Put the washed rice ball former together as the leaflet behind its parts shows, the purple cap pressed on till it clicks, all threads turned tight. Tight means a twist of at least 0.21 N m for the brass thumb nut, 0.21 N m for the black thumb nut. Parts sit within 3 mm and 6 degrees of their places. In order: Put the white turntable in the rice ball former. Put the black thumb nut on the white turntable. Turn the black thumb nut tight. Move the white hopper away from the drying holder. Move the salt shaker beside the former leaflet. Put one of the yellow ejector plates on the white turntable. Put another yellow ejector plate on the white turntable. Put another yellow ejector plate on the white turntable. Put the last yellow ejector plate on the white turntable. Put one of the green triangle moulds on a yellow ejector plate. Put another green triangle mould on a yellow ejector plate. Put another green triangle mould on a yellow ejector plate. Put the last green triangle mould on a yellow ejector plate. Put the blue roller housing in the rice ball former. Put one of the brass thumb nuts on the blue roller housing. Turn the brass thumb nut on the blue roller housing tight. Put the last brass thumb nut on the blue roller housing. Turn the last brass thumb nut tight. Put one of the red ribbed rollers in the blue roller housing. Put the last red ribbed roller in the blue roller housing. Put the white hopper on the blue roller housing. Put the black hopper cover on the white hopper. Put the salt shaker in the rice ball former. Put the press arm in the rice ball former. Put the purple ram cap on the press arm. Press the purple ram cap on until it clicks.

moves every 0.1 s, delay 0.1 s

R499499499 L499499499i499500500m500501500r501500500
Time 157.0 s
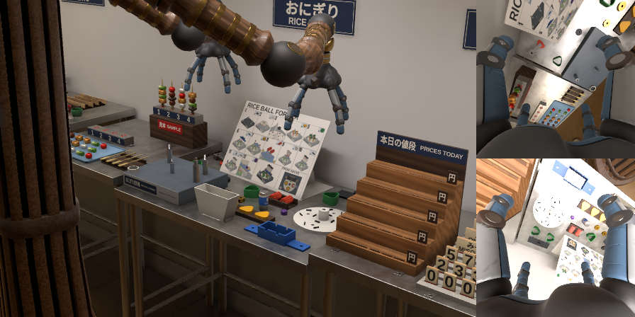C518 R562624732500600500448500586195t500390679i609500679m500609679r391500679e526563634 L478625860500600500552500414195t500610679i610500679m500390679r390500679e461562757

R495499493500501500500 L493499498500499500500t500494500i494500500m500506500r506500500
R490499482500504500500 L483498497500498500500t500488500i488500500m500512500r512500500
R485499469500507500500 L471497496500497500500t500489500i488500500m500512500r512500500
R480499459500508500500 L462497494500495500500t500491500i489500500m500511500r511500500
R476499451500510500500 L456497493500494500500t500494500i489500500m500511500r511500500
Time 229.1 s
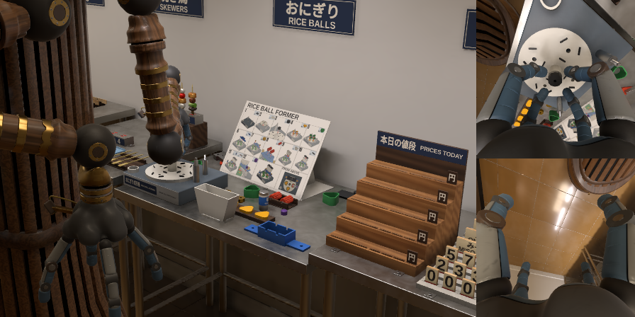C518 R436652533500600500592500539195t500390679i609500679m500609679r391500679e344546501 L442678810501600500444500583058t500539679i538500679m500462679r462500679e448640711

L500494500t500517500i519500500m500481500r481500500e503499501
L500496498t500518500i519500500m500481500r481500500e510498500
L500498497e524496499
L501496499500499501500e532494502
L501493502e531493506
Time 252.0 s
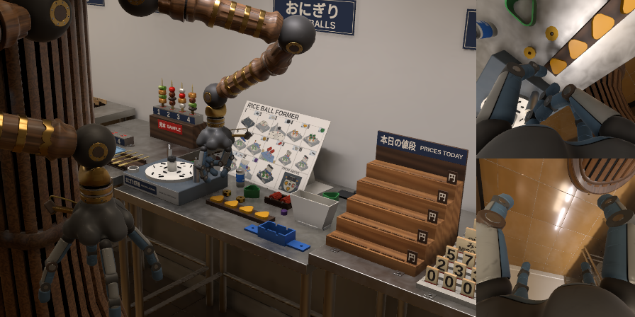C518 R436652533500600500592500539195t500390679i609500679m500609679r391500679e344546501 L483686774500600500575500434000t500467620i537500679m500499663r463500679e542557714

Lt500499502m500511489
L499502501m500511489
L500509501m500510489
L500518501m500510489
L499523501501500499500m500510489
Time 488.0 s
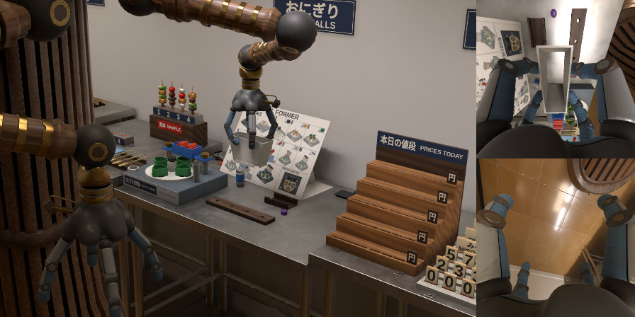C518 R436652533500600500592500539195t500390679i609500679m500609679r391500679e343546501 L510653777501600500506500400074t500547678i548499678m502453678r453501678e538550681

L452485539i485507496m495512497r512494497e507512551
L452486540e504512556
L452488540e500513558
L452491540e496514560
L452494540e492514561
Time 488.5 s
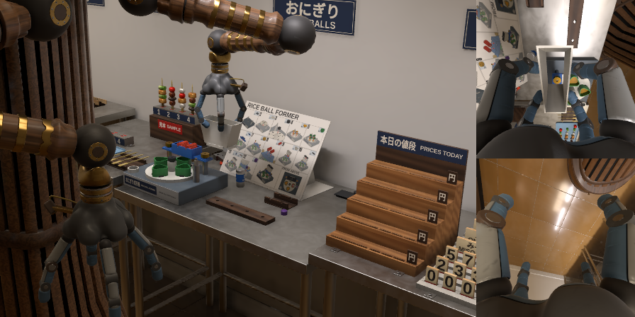C518 R436652533500600500592500539195t500390679i609500679m500609679r391500679e343546501 L484645799501600499506499400074t500547678i548499678m502453678r453501678e542557712

L453496539e488514560
L455499537e485513556
L459502533e483513549
L467507527i486508495m494512496r512494496e484512538
L475513520e486512526
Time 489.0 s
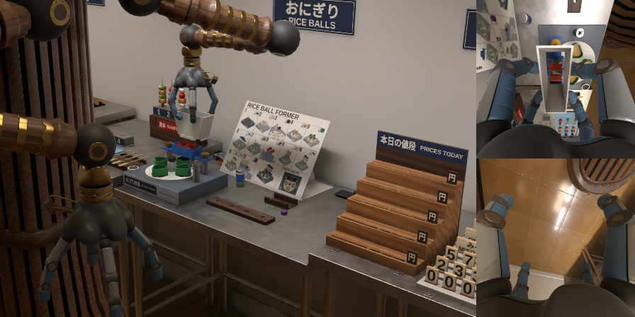C518 R436652533500600500592500539195t500390679i609500679m500609679r391500679e344546501 L459645819501600499506499400074t500547678i548499678m502453678r453501678e534564746

L485515512e491511513
L494514505
L498509501
L499504499
hold
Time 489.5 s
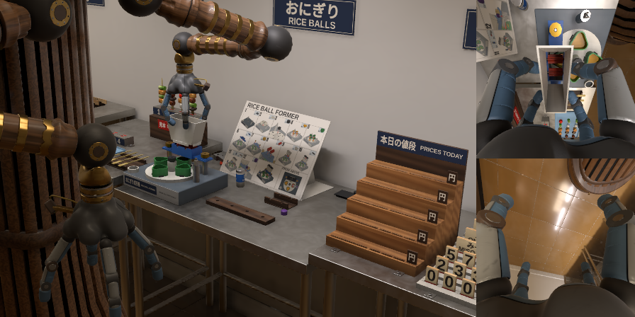C518 R436652533500600500592500539195t500390679i609500679m500609679r391500679e344546501 L454652823500600499506499400074t500547678i548499678m502453678r453501678e529569754

L499500500
hold
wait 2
L499501499t501491497i486509495m493512496r512493496
L500502498
L500503499
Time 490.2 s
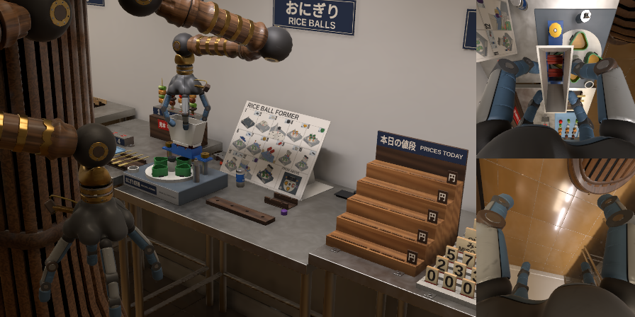C518 R436652533500600500592500539195t500390679i609500679m500609679r391500679e344546501 L454652823500600500506500400074t500547678i548499678m502453678r453501678e529570753

L499504500
L499504500
L499503500
L499503501
L499504501t501491497m492512496r512492496
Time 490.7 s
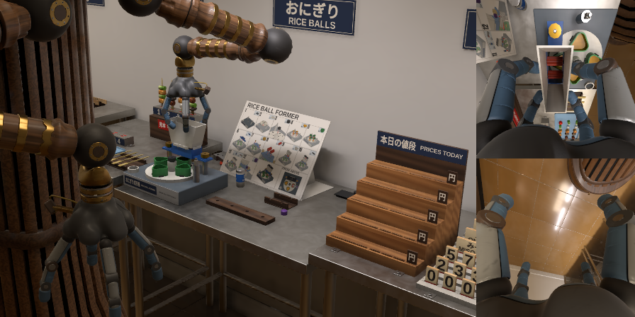C518 R436652533500600500592500539195t500390679i609500679m500609679r391500679e344546501 L454655823500600500506500400074t500547678i548500678m502453678r453501678e529571753

L499503500
hold
L499501500
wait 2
Lt501493498i489504497m496509497r509496497
Lt500498499i496502499m498503499r503498499
Lt500501500i501500500m500499500r499500500
Lt500502500i501501500m500499500r499500500
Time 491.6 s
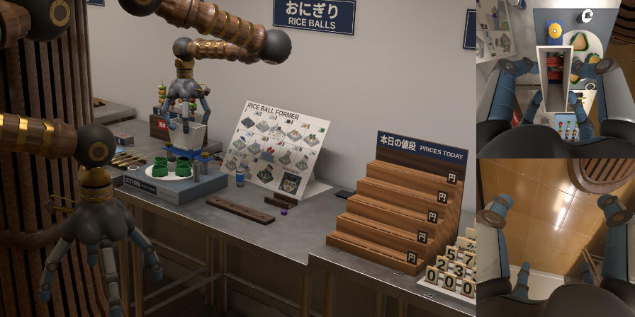C518 R436652533500600500592500539195t500390679i609500679m500609679r391500679e344546501 L454656823500600500506500400075t500547678i549499678m502452678r453501678e529572753

Lt500502500i502501500m499498500r498499500
Lt500503500i502501500m499498500r497499500
Lt500506500i506501500m499494500r493499500
Lt500513500i513502500m498487500r487499500
Lt500510500i510501500m498489500r489499500
Li506501500
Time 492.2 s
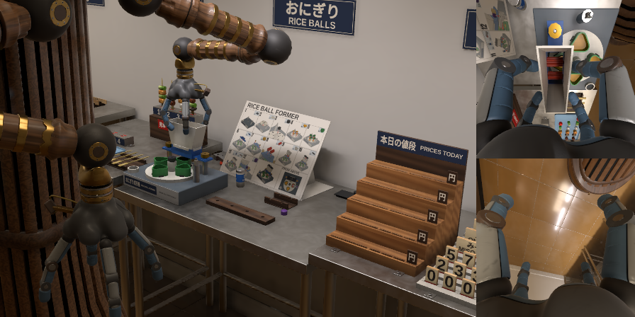C518 R436652533500600500592500539195t500390679i609500679m500609679r391500679e344546501 L454656823500600500506500400090t500555678i556499678m502446678r445501678e529572753

Lr498500500
hold
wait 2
L501488499
L505476497499501500500e507486497
L517471492500504500500e513481485
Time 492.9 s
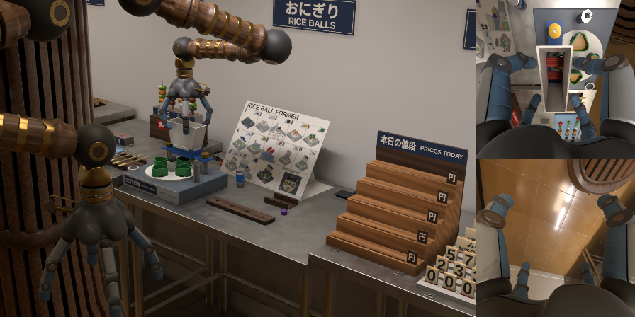C518 R436652533500600500592500539195t500390679i609500679m500609679r391500679e344546501 L455654823500600500506500400103t500561678i562500678m500438678r439500678e529571752

L530471485500506500500e518480470
L543477478500508500500e519483456
L550484475500510500500e518486446
L553491474499510500500e515487443
L554495474499510500500e510488445
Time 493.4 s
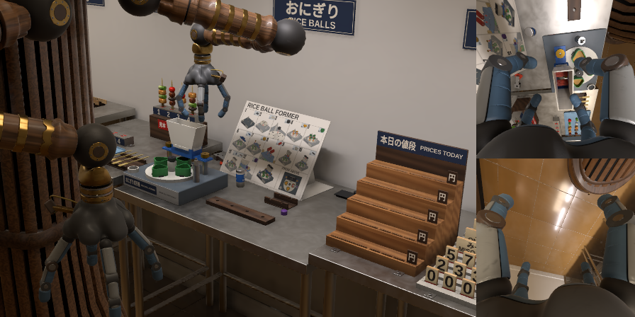C518 R436652533499600500592501539195t500390679i609500679m500609679r391500679e344546501 L474641813500600500493500400103t500561678i562500678m500438678r439500678e538561733

L554500474499510500500e507490444
L553504474500510500500e503491446
L553507474500510499500
L554509474499510499500
L553512474499510499500e495497458
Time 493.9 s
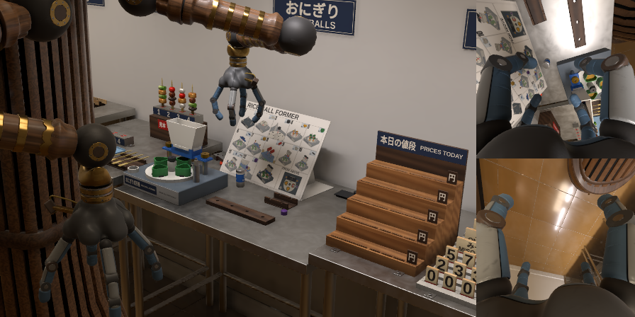C518 R436652533500600500592500539195t500390679i609500679m500609679r391500679e344546501 L504641798500600500474500403103t500561678i562500678m500438678r439500678e541556703

L553514475500511499500e493499462
L552516475500511499500e492501466
L552518475500510499500e492502471
L552519476500510499500e492504476
L551519476500510499500e493503481
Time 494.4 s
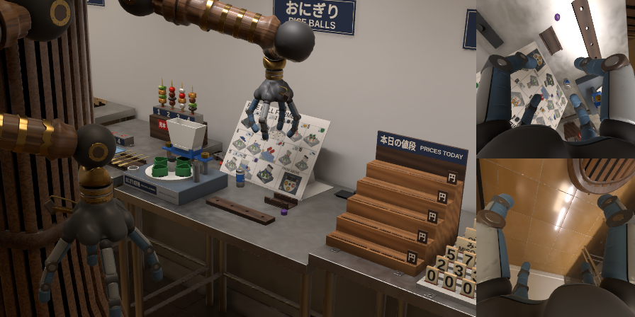C518 R436652533500600500592500539195t500390679i609500679m500609679r391500679e344546501 L534649783500600500455500411103t500562678i562500678m500438678r439500678e537556683

L549520476500510499500
L547520477500510499500
L542518481500508499500e496507494
L535516484500507499500e498504497
L528513487500506499500
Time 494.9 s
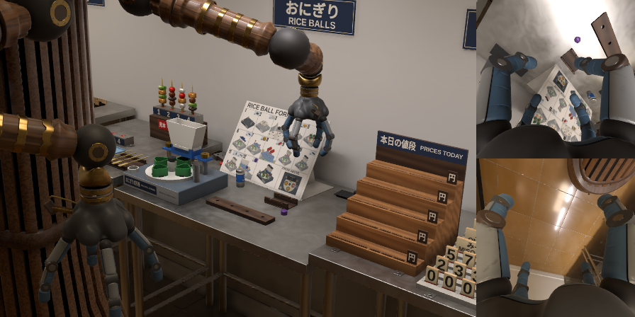C518 R436652533500600500592500539195t500390679i609500679m500609679r391500679e343546501 L562660770499600500439500420103t500562678i562500678m500438678r439500678e534560675

L521510490499504499500
L511505496
hold
hold
hold
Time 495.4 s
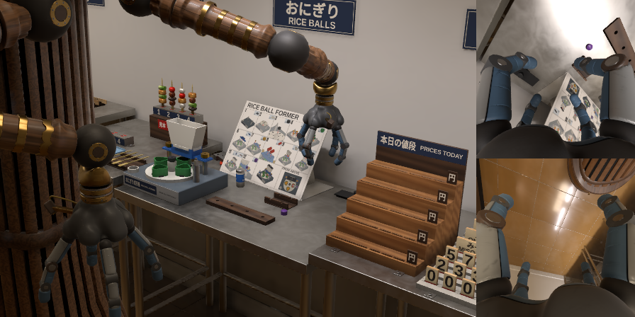C518 R436652533500600500592500539195t500390679i609500679m500609679r391500679e343546501 L571665765500600499435499424103t500562678i562500678m500438678r439500678e533562675

B501501500
B504508500
B509520499
L501502503 B513528499
B512526500
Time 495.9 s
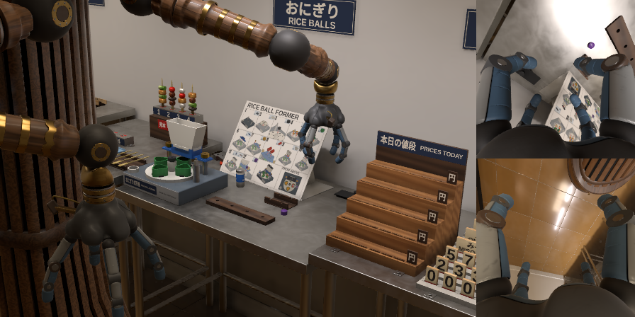C518 R438653535500600501592500539195t500390679i609500679m500609679r391500679e346546504 L574664767501600500435500424103t500562678i562500678m500438678r439500678e536562678

B507515500
hold
hold
hold
hold
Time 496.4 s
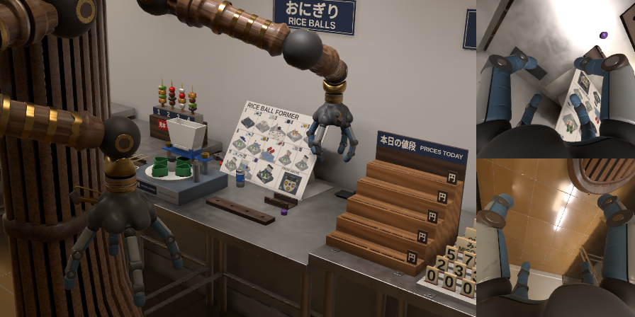C518 R444652543499600500592501539195t500390679i609500679m500609679r391500679e351545511 L580665775500600499435499424103t500562678i562500678m500438678r439500678e542561683

hold
hold
hold
hold
hold
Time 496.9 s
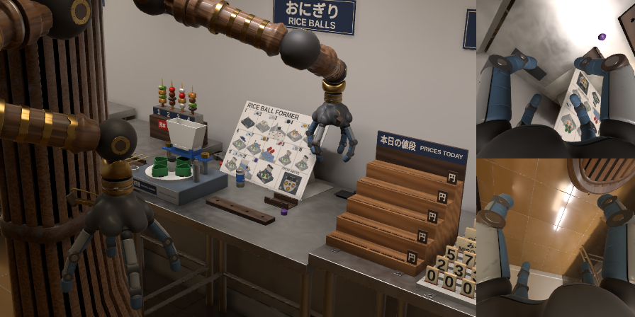C518 R444652542499600500592500539195t500390679i609500679m500609679r391500679e351546510 L580665774500600499435499424103t500562678i562500678m500438678r439500678e541562684

R498500500 L504499503500497500500t500499500i499500500m500501500r501500500
L513504507500493500500t500493500i493500500m500507500r507500500
L521516511500490500500t500489500i489500500m500511500r511500500
L526528513500487500500t500489500i489500500m500511500r511500500
L530536515500483500500t500489500i489500500m500511500r511500500e504515534
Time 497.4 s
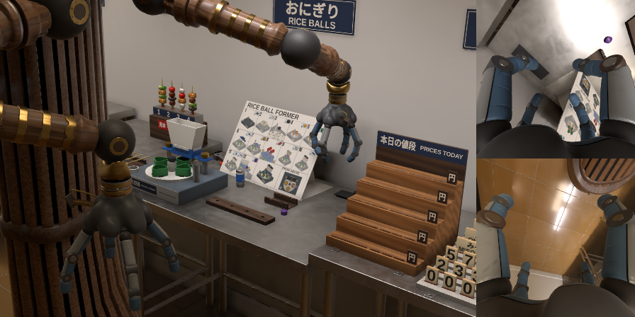C518 R443652542500600500592500538195t500390679i609500679m500609679r391500679e351546510 L585668776500600499442499419092t500556678i556500678m500444678r444500679e543563689

L531539515500481499500t500489500i489500500m500511500r511500500e503516539
L528538514500482499500t500489500i489500500m500511500r511500500e500518539
L525534512501485499500t500490500i489500500m500511500r511500500e499518538
L520528509501488498500t500498499i496500499m500504499r504500499
L517523507500491498500t500490496i484500494m500516494r516500494
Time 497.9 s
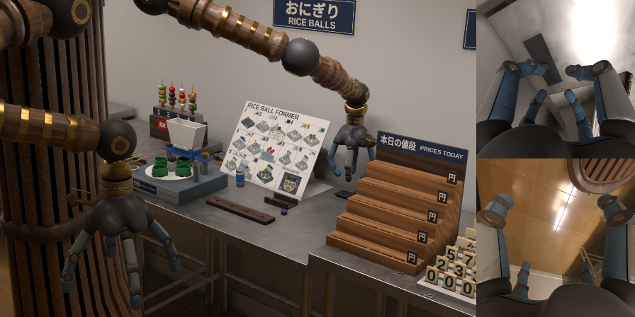C518 R444652542500600500592500539195t500390679i609500679m500609679r391500679e351546510 L601688783498600500471499404059t500538678i540500679m500460679r460500679e544572710

L511519506500494499500t500498500i497500500m500503500r503500500
L507514504500496499500t500495499i492500498m500508498r508500498
L503508502t500488495i483500492m500517492r517500492
L500504501t500502501i502500501m500498501r498500501
Lt500496499i493500498m500507498r507500498
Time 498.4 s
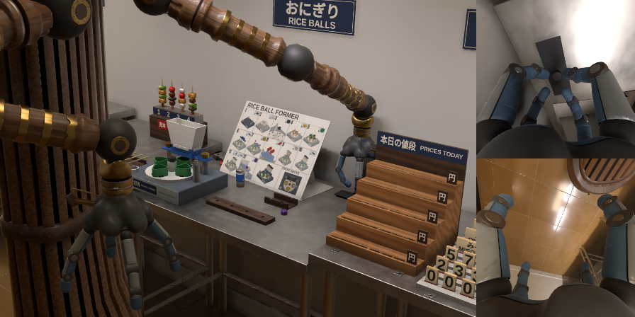C518 R444652542500600500592500539195t500390679i609500679m500609679r391500679e351546510 L607698786499600500482499402043t500532677i531500676m500469676r469500676e542578722

Lt500509505i513500507m500488507r487500507
Li508500504m500492504
Lr491500504
hold
hold
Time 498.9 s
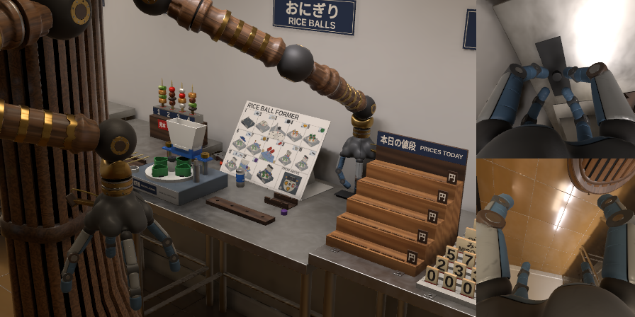C518 R444652542500600500592500539195t500390679i609500679m500609679r391500679e351546510 L607698786500600500482500402048t500535679i533500678m500467678r467500679e542578722

hold
hold
L499499501
hold
L499499501
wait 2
L498506499t500494500i496500500m500504500r505500500
L498512498500501499500
L498513498t500494500i495500500m500505500r505500500
L499510498t500494500i495500500m500505500r506500500
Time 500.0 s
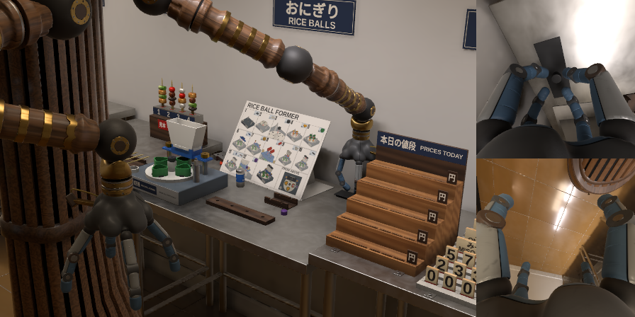C518 R444652542500600500592500539195t500390679i609500679m500609679r391500679e351546510 L607701785500600500481500402043t500531679i532500679m500468679r469500679e541580722

L499507500t500494500i495500500m500505500r505500500
L499504501t500494500i495500500m500505500r506500500
L499502501t500494500i495500500m500505500r506500500
Lt500494500i495500500m500505500r506500500
Lt500499500i495500500m500505500r506500500
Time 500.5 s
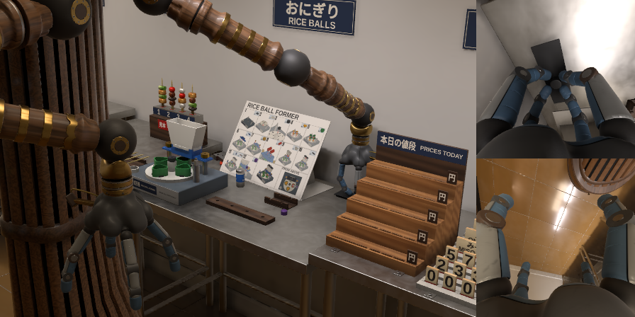C518 R444652542500600500592500539195t500390679i609500679m500609679r391500679e351546510 L607705785500600500481500402027t500522679i525500679m500475679r476500679e540582724

Li495500500m500505500r506500500
Li495500500m500506500r504500500
Lt500498499i498500499m500502499r503500498
Lt500491496i490499494m500510494r511499493
Lt500486493i481499489m500518489r520499488
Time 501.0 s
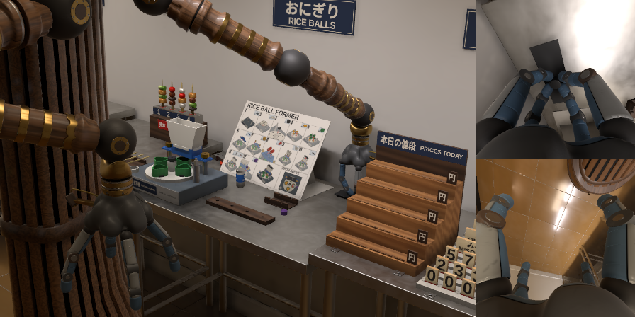C518 R444652542500600500592500539195t500390679i609500679m500609679r391500679e351546510 L607705785500600500481500402021t500521679i521501680m500480680r481501680e540582724

L499498501t500484491i476499486m500523486r525499485
L499493501i477500486
L499486500m500523486e505491494
L499476500e508485489
L499466500e509481484
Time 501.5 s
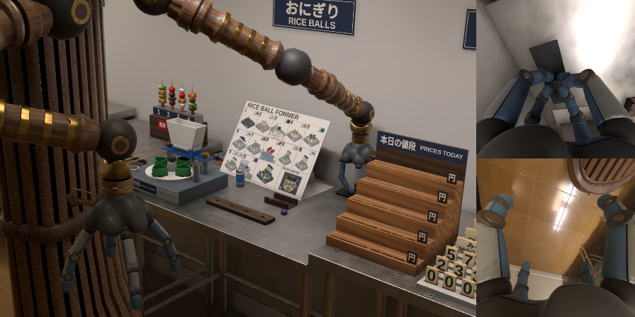C518 R444652542500600500592500539195t500390679i609500679m500609679r391500679e351546510 L607702785500600500481500402017t500518678i519500678m500480678r482500679e541580722

L499455500e510476479
L500445501e511472478
L499439500e510469478
L499437500e509467481
L499436501e508466484
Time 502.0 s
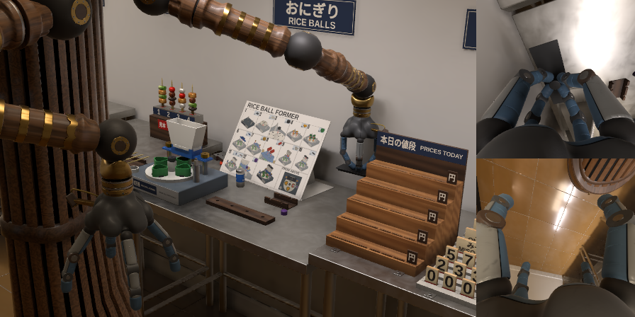C518 R444652542500600500592500539195t500390679i609500679m500609679r391500679e351546510 L607680785501600500481500402017t500518678i519500678m500481678r482500679e547566709

R499499501 L497436502e508467488
L491438504e506467488
L485440505e504468487
L474444508e502472487
L463450510e501475488
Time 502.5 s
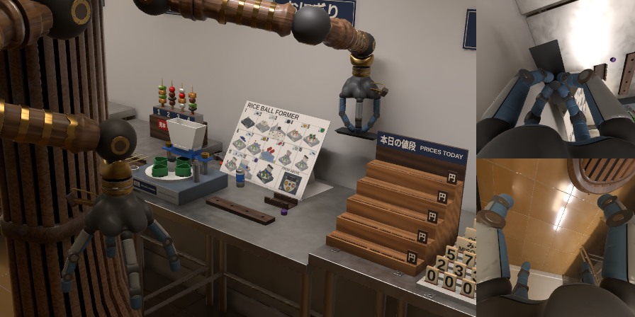C518 R444652542500600500592500539195t500390679i609500679m500609679r391500679e351546510 L603642786501600500481500402017t500518678i519500678m500481678r482500679e550546700

L453461513e500480490
L447471515e499486491
L442482517e500491497
L440489518e501494502
L439493518e501500504
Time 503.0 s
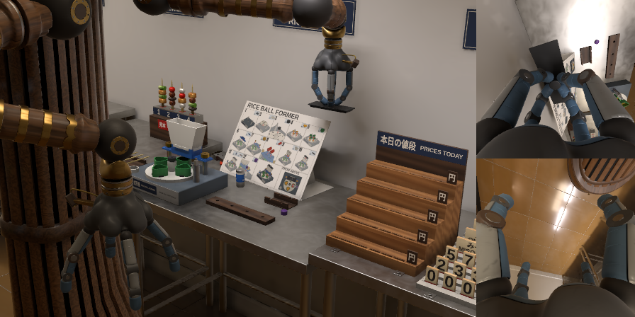C518 R444652542500600500592500539195t500390679i609500679m500609679r391500679e351546510 L578623792502600500481500402017t500518678i519500678m500481678r482500679e550536694

L438496517e502501508
L438499517e503502513
L438501517e503506516
L438503517e503508521
L438505518e504509523
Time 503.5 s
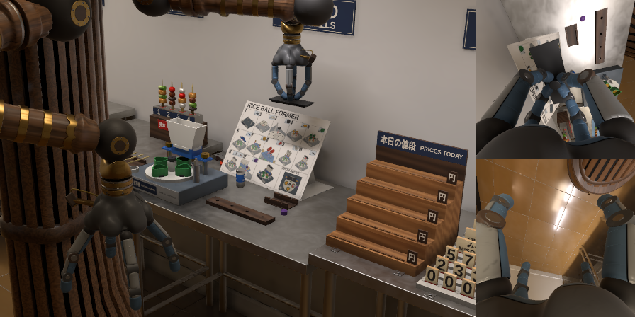C518 R444652542500600500592500539195t500390679i609500679m500609679r391500679e351546510 L544621800501600500481500402017t500518678i519500678m500481678r482500679e551536699

L439507517e504510527
L440509517e503513532
L440511516i478499487r523499486e501515537
L440513516e500516539
L440515516e497520543
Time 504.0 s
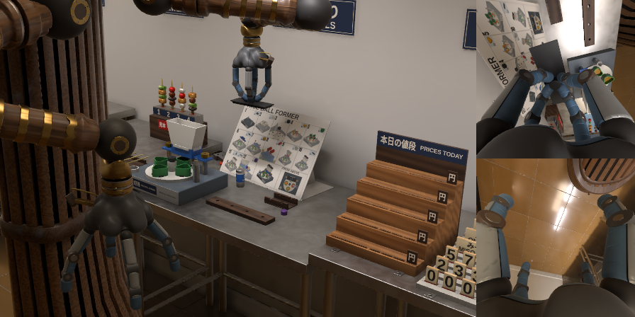C518 R444652542500600500592500539195t500390679i609500679m500609679r391500679e351546510 L510626809501600500481500402017t500518678i519500678m500481678r482500679e553542717

L441516516e495522544
L442517515e491524546
L442516515e488523548
L446516514e485522546
L451515513e484521541
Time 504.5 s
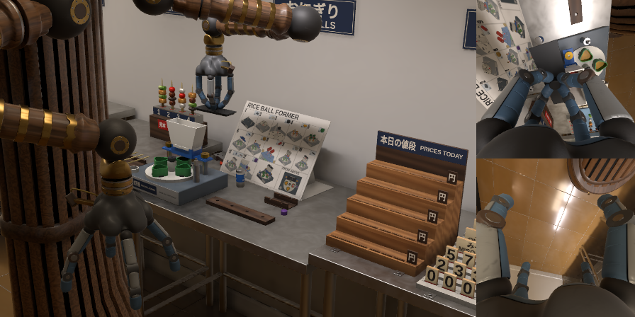C518 R444652542500600500592500539195t500390679i609500679m500609679r391500679e351546510 L478635818501600500481500402017t500518678i519500678m500481678r482500679e548554744

L459512511e484518534
L466510508e486514527
L474507506e490510519
L482506504e493508512
L491504502
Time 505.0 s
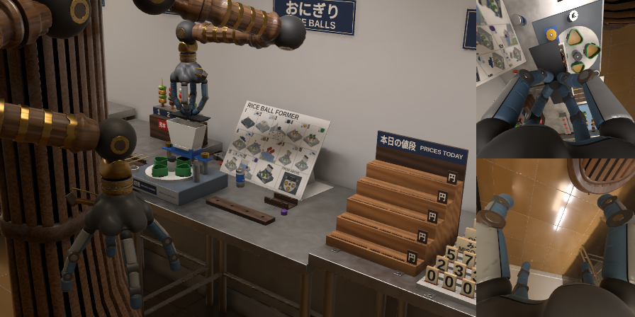C518 R444652542500600500592500538195t500390679i609500679m500609679r391500679e352546510 L457642823501600500481500402017t500518678i519500678m500481678r482500679e540563764

L497503501
hold
hold
hold
L499500501500501501500
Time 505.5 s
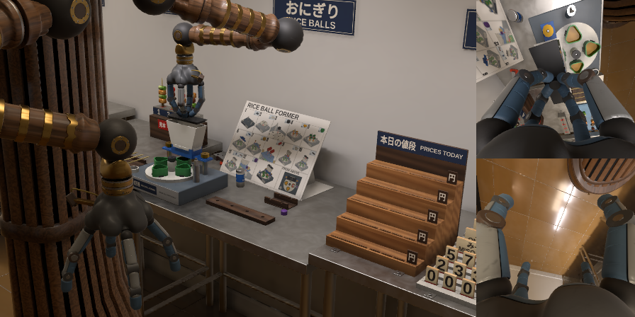C518 R444652542500600500592500539195t500390679i609500679m500609679r391500679e352546510 L455643824500600500481500402017t500518678i519500678m500481678r482500679e539564765

L499502502500502501500
L499503503500502501500
L499504502
L499505500
L499505500
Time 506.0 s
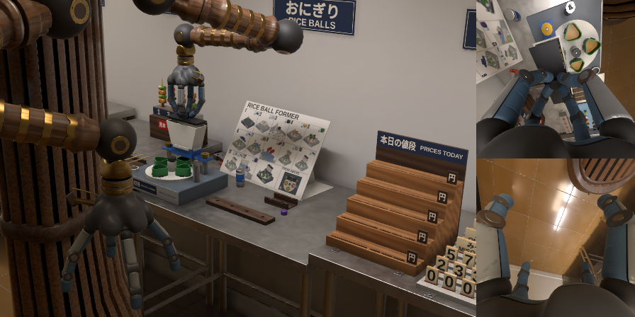C518 R444652542500600500592500539195t500390679i609500679m500609679r391500679e352546510 L454645825499600500478500402017t500518678i519500678m500481678r482500679e538566764

L499504500
L499505500
L499505500t500485491m500521488r523498486
L499499501
hold
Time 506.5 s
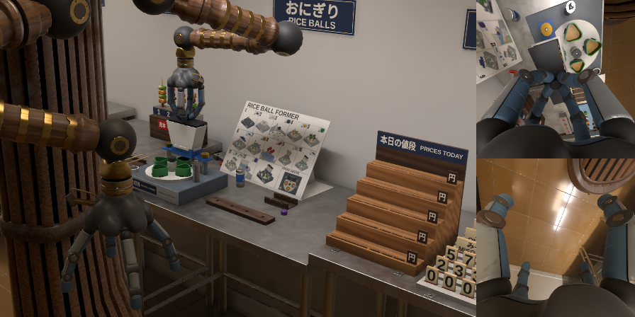C518 R444652542500600500592500539195t500390679i609500679m500609679r391500679e352546510 L454646824499600500478500402017t500518678i519500678m500481678r482501679e538567764

L500501501500500500500
hold
hold
hold
L499501501
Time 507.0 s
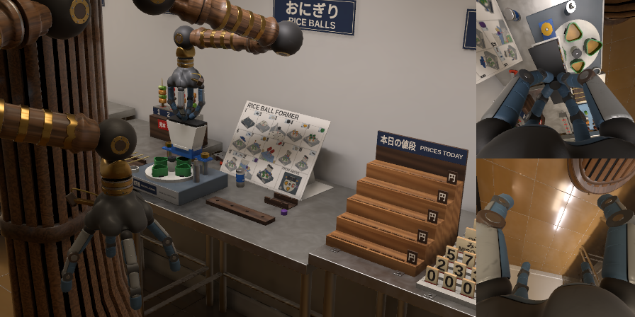C518 R444652542500600500592500539195t500390679i609500679m500609679r391500679e352546510 L454646824499600500478500402017t500518678i519500678m500481678r482500679e538567764

L500502502499500501500
L500503502
L499505501499501501500
L499506501
L499500501500500500500i479498488
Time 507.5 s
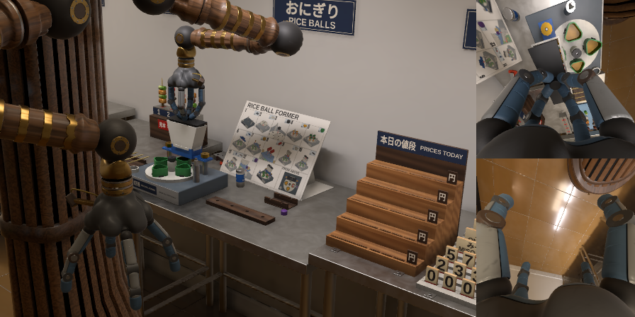C518 R444652542500600500592500539195t500390679i609500679m500609679r391500679e352546510 L454646825498600500478499402017t500518678i519500678m500481678r482500679e538567763

hold
L500501502
hold
hold
hold
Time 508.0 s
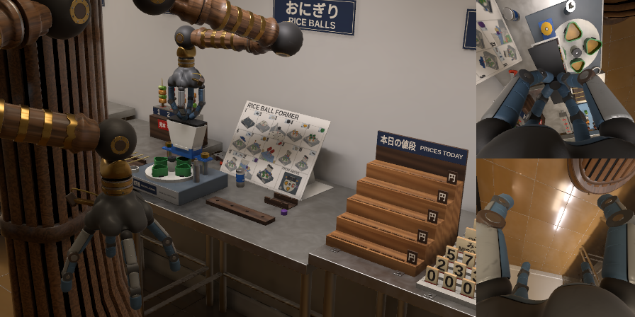C518 R444652542500600500592500539195t500390679i609500679m500609679r391500679e352546510 L455646825498600500478499402017t500518678i519500678m500481678r482500679e538567763

L499499500499500500500
L499497500
L499497498499501501500t500485491i479499488m501522487r524497485
L499497495499501501500
hold
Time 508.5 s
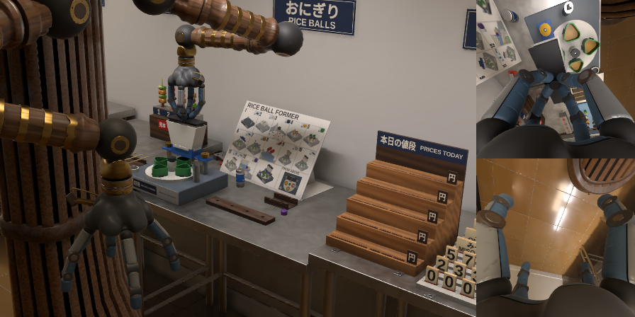C518 R444652542500600500592500539195t500390679i609500679m500609679r391500679e352546510 L454645824497600499477498403017t500517678i519500678m500480678r482500679e538567763

L499499498
hold
hold
L499500501
hold
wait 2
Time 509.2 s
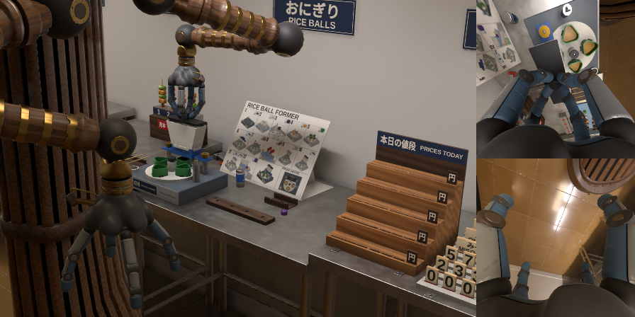C518 R444652542500600500592500539195t500390679i609500679m500609679r391500679e352546510 L454645823497600498477498403017t500517678i519500678m500480678r482500679e539567762

hold
L499500499
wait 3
L499500501
L499502501501499499500
L499503501
L499503501
